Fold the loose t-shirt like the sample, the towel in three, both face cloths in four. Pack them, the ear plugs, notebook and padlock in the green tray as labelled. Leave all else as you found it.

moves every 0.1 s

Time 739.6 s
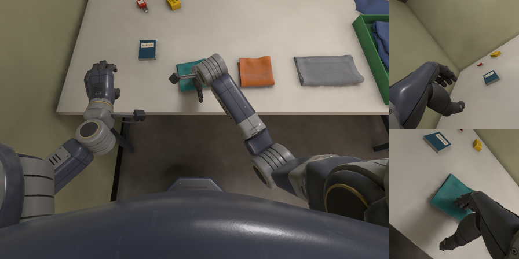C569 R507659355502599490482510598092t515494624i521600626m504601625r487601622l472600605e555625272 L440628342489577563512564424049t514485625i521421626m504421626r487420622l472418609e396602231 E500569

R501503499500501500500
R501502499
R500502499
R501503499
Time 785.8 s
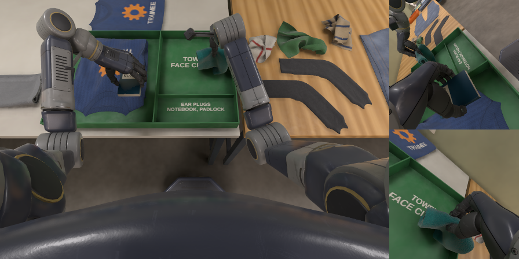C569 R522639385500600506501494600005t515530626i523550626m504550626r487547621l472549610e550618286 L448638347500600500400500501069t515495624i521411626m504411625r488411621l472415609e421615281 E500569

R500489515489500500500
R500490515489500500500
R500490514490500500500
R500492511492500500500
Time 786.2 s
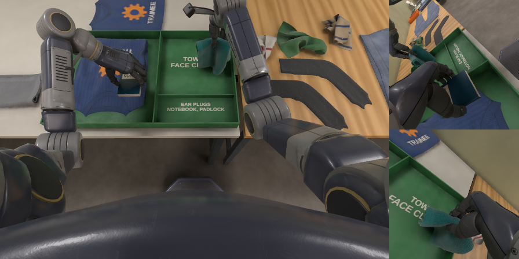C569 R522635391500600490500510599005t515530626i523550626m504550626r487547621l472549610e548608299 L448638347500600500400500501069t515495624i521411626m504411625r488411621l472415609e421615281 E500569

R500494508494500500500
hold
R500498500
hold
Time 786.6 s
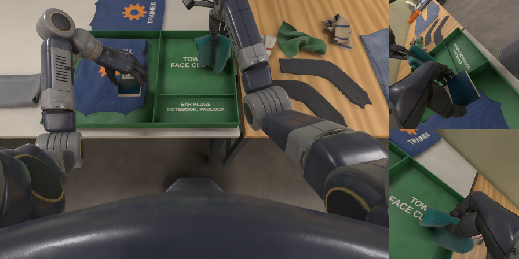C569 R521634392500599486501514599005t515530626i523550626m504550626r487547621l472549610e547604303 L448638347500600500400500501069t515495624i521411626m504411625r488411621l472415609e421615280 E500569

hold
hold
hold
hold
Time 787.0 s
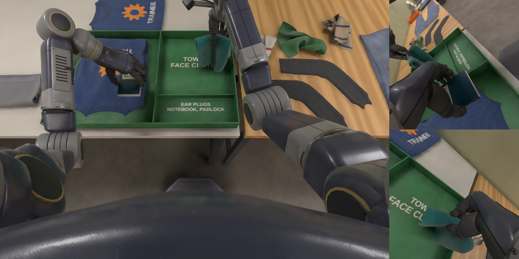C569 R521634392500599486501514599005t515530626i523550626m504550626r487547621l472549610e546604303 L448638347500600500400500501069t515495624i521411626m504411625r488411621l472415609e421615280 E500569

hold
hold
R501499499499500500500
hold
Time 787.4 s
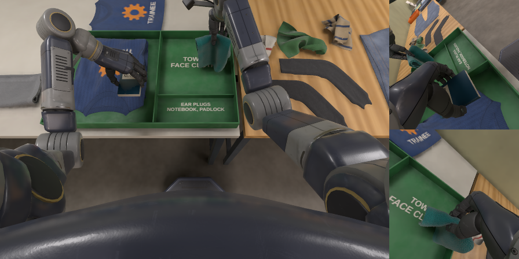C569 R521634392500599486501514599005t515530626i523550626m504550626r487547621l472549610e546603303 L448638347500600500400500501069t515495624i521411626m504411625r488411621l472415609e421615281 E500569

hold
R501499498
hold
hold
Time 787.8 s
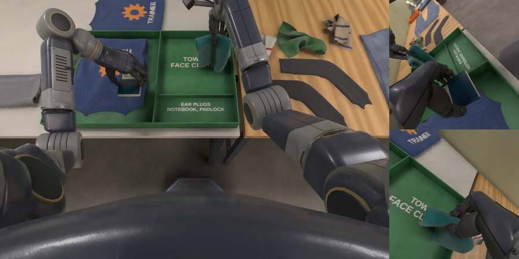C569 R521634392500599486501514599005t515530626i523550626m504550626r487547621l472549610e546603303 L448638347500600500400500501069t515495624i521411626m504411625r488411621l472415609e421615281 E500569

hold
hold
hold
hold
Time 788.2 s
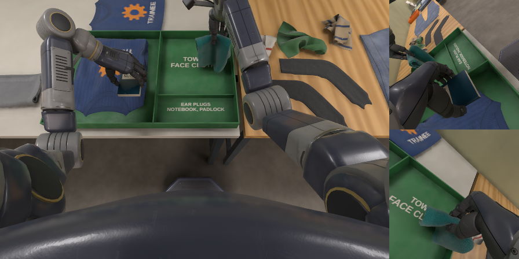C569 R521634392500599485501515599005t515530626i523550626m504550626r487547621l472549610e546603303 L448638347500600500400500501069t515495624i521411626m504411625r488411621l472415609e421615281 E500569

hold
hold
hold
R501499503501498501500
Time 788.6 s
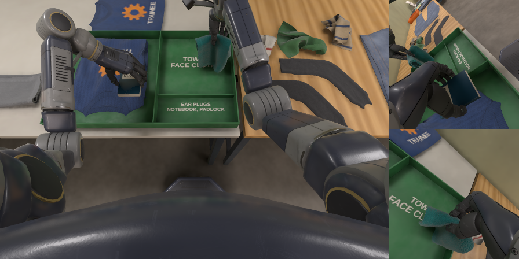C569 R521634392500599486500514599005t515530626i523550626m504550626r487547621l472549610e546603303 L448638347500600500400500501069t515495624i521411626m504411625r488411621l472415609e421615281 E500569

R502499508502496501500
R504499512503493501500
R504499514503491501500
R504499513503490501500
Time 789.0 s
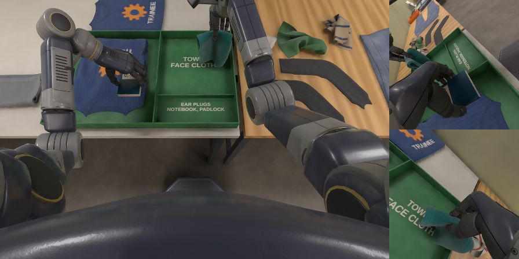C569 R523634398500599489489510599004t515530626i523550626m504550626r487547621l472549610e548601305 L448638347500600500400500501069t515495624i521411626m504411625r488411621l472415609e421615281 E500569

R504499511504490501500
R504499508504490501500
R503499505504490501500
R502499504504490501500
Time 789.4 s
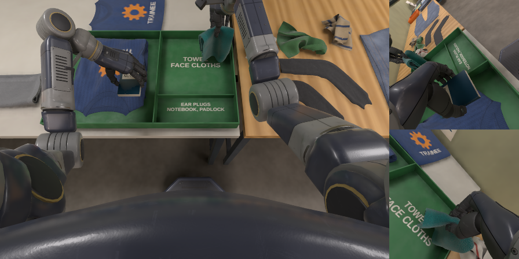C569 R524634403500600496473504596004t516531626i523550626m504550626r487547621l472549610e549600306 L448638347500600500400500501069t515495624i521411626m504411625r488411621l472415609e421615280 E500569

R502499502504490502500
R503499501504489502500
R502500500504490501500
R501500498504492501500
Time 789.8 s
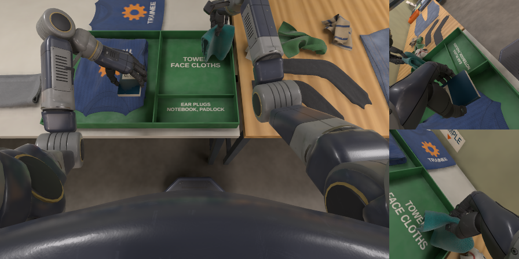C569 R524634404499600501459498591004t516531626i523550626m504550626r487547621l472549610e551601306 L448638347500600500400500501069t515495624i521411626m504411625r488411621l472415609e421615280 E500569

R501501496503493501500
R501504493502496501500
R501508489t502536485
R501508487502500501500
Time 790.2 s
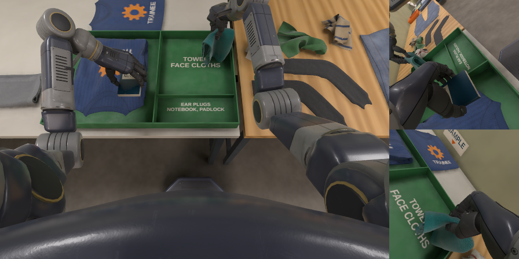C569 R524637401497600504454495589004t517531626i523550626m504550626r487547621l472549610e552604303 L448638347500600500400500501069t515495624i521411626m504411625r488411621l472415609e421615280 E500569

R500506487503500501500
R499504486503501501500
R499503486503501502500
R498503486503501502500
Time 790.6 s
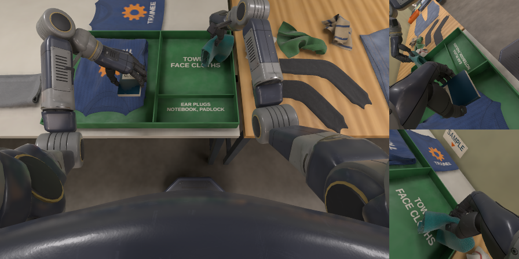C569 R524639395495599509456490589004t516531626i523550626m504550626r487547621l472549610e553611296 L448638347500600500400500501069t515495624i521411626m504411625r488411621l472415609e421615281 E500569

R499503486503502502500
R499504486503503502500
R499504486504505502500
R499504486505506502500
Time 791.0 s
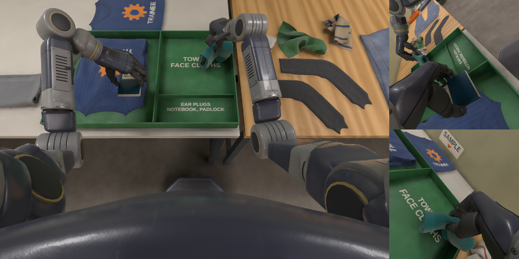C569 R523641390493599515462483591004t516531626i523550626m504550626r487547621l472549610e553617288 L448638347500600500400500501069t515495624i521411626m504411625r488411621l472415609e421615281 E500569

R499505486506507502500
R499505486506507502500
R499505486505506502500
R499506487506507502500
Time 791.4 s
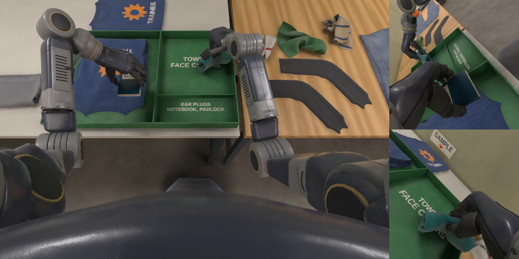C569 R522643385492597525472474592004t516531626i523550626m504550626r487547621l472549610e553623277 L448638347500600500400500501069t515495624i521411626m504411625r488411621l472415609e421615281 E500569

R499506487507507502500
R500507487507507502500
R500507487507507502500
R499508487507507501500
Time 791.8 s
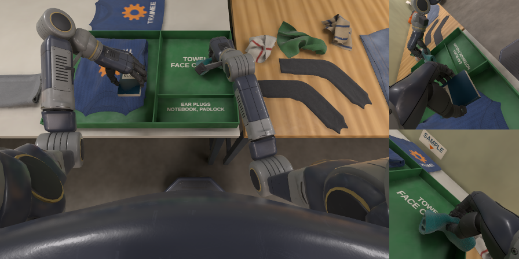C569 R522646380493593536483464592004t516531626i523550626m504551627r487547621l472549610e552626266 L448638347500600500400500501069t515495624i521411626m504411625r488411621l472415609e421615281 E500569

R500508488507507501500
R500506491506506501500
R500505493504504501500
hold
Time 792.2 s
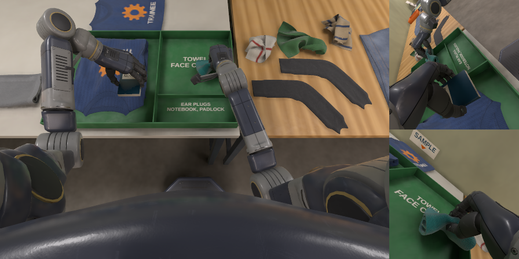C569 R521649377495590543490457590004t515531625i523550626m504551627r487547621l472549610e553628259 L448638347500600500400500501069t515495624i521411626m504411625r488411621l472415609e421615281 E500569

hold
hold
hold
R501501497501501500500
R501503495502502500500
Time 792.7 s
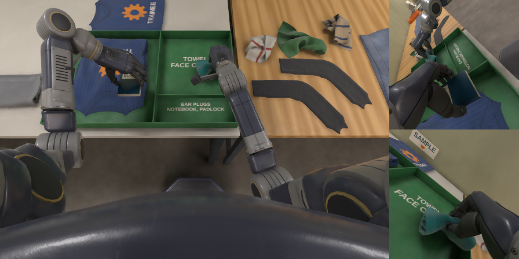C569 R521649376495590543491457590004t515531625i523550626m504551627r487547621l472549610e553628258 L448638347500600500400500501069t515495624i521411626m504411625r488411621l472415609e421615281 E500569

R501506493503502500500
R501507492504503500500
R501508491503503500500
R500507491503503500500
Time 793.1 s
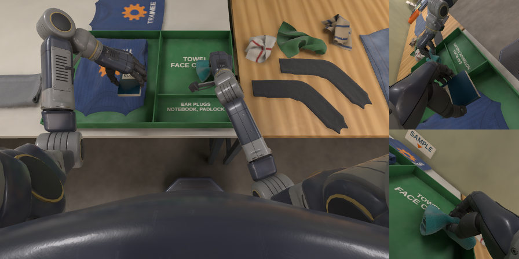C569 R522652374497588547494453588004t515531625i523550626m503551627r487547621l472549610e554629254 L448638347500600500400500501069t515495624i521411626m504411625r488411621l472415609e421615281 E500569

R500507491504503500500
R501507491504503500500
R501507491503503500500
R501506491503503501500
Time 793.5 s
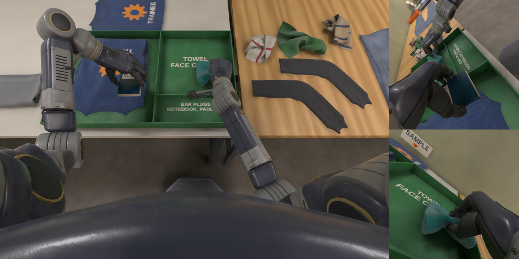C569 R522656370499586552498448586004t515532625i523550626m503551627r487547621l472549610e555629249 L448638347500600500400500501069t515495624i521411626m504411625r488411621l472415609e421615281 E500569

R501507491
R501506491501501500500
R501506490
R501506490501500500500
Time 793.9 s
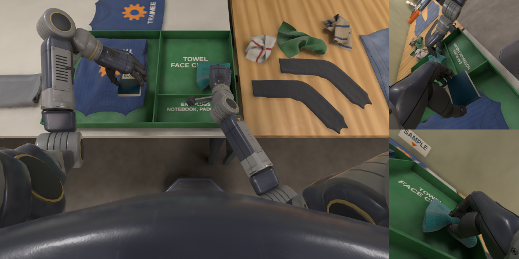C569 R522659367500585553500447585004t515532625i523550626m503551627r487547621l472549610e556629246 L448638347500600500400500501069t515495624i521411626m504411625r488411621l472415609e421615281 E500569

R501505490502500500500
R501505490501501500500
R501504492
R501503494
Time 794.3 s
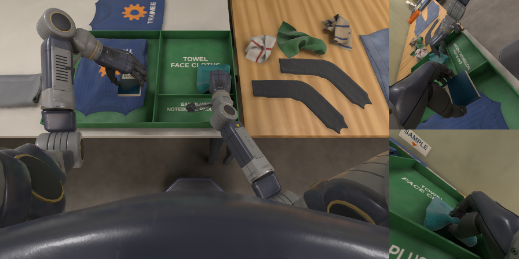C569 R522661363500584554501446584004t515532625i523550626m503551627r487547621l472549610e558629243 L448638347500600500400500501069t515495624i521411626m504411625r488411621l472415609e421615281 E500569

hold
hold
hold
R501499500t503533487i496484492m501490494r500501500
R501499501t502523493i497492496m501496496r500504500l500504500
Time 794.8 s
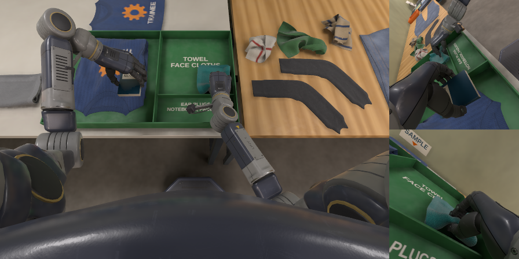C569 R522662362500584554501446584005t515532625i523551626m503551627r487547621l472549610e558629242 L448638347500600500400500501069t515495624i521411626m504411625r488411621l472415609e421615281 E500569

R501499501t500507498i498505500m501506499r500511501l500511500
R501499501t500505499m501504498r500508500l500508500
R500498501t500497499i499509498m500509498r500511500l500509500
R500498501t501500499i499504498m500504499r500504500l501504500
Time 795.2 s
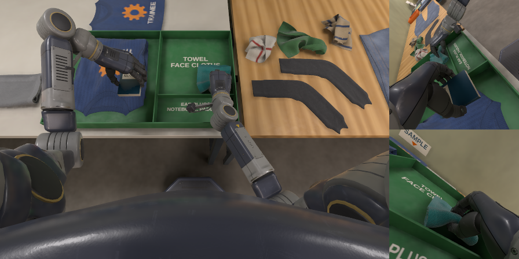C569 R522661363500584554501446584011t514533625i521559626m504559625r487558622l472559610e557629243 L448638347500600500400500501069t515495624i521411626m504411625r488411621l472415609e421615281 E500569

R500499501t501493499i499509498m500510499r500508500l500507500
R501499501t501495499m500504500r500505500l500506500
R501498501499500500500t500491500i500507500m500506501r500508500l500508500
R501498501i500504501m500504501r500506500l500508500
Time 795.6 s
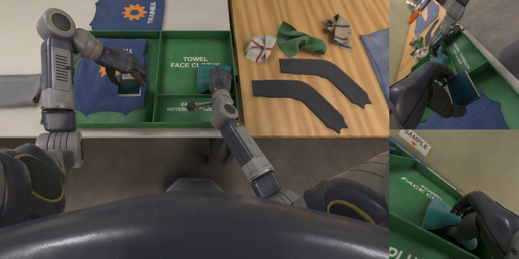C569 R522661364500584554501446584026t515527624i521568624m504567625r487566622l472567610e557629244 L448638347500600500400500501069t515495624i521411626m504411625r488411621l472415609e421615281 E500569

R501498501t500495501i500503501m500505500r500506500l500507500
R500499501t500496501i500504501m500505500r500505500l500506499
R500499501t500496500m500504500r500505500l500504499
R500498501t500498500l500503500
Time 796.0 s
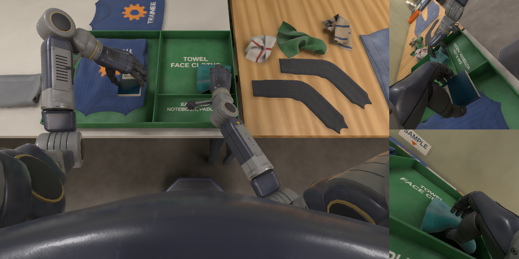C569 R522661365501584554501446584038t515520625i521573626m504573625r487573622l472576609e557629245 L448638347500600500400500501069t515495624i521411626m504411625r488411621l472415609e421615281 E500569

hold
hold
hold
R501499497i500501500m500501500
R501498495t500499500i500502500m500502500r500501500l500501500
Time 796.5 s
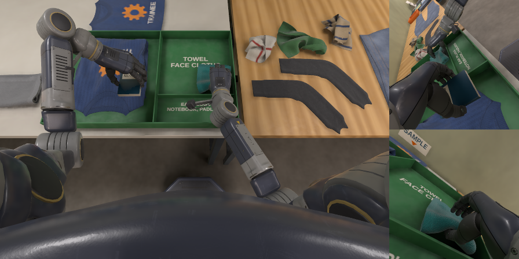C569 R522660365501584554501446584040t515519625i521574626m504574625r487575622l472577609e557629244 L448638347500600500400500501069t515495624i521411626m504411625r488411621l472415609e421615281 E500569

R501496493
R500494492499500500500t500498500i500502500r500501500l500502500
R500494491r500501500
R500494491
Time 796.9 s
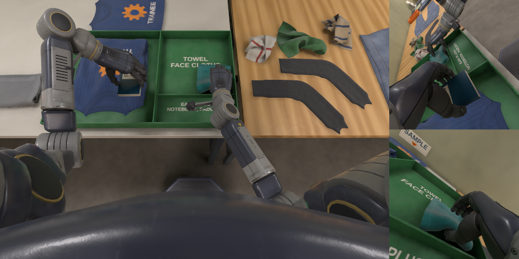C569 R522658362501585553501447585044t515518625i521576626m504576625r487576622l472579609e558629242 L448638347500600500400500501069t515495624i521411626m504411625r488411621l472415609e421615281 E500569

R501494491
R501494492
R501494492
R500494491
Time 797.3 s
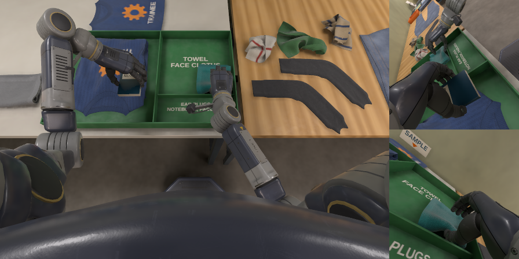C569 R522656359501585553501447585044t515517625i521576626m504576625r487577622l472579609e559628239 L448638347500600500400500501069t515495624i521411626m504411625r488411621l472415609e421615281 E500569

R500494491
R501494491
R501493492499500500500
R500493492
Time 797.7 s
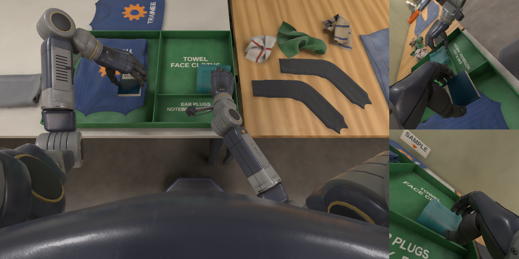C569 R522653355501585552501448585044t515517625i521576626m504576625r487577622l472579609e560628237 L448638347500600500400500501069t515495624i521411626m504411625r488411621l472415609e421615281 E500569

R500493492
R501493493499500500500
R501492495498500500500
R500491496497500500500
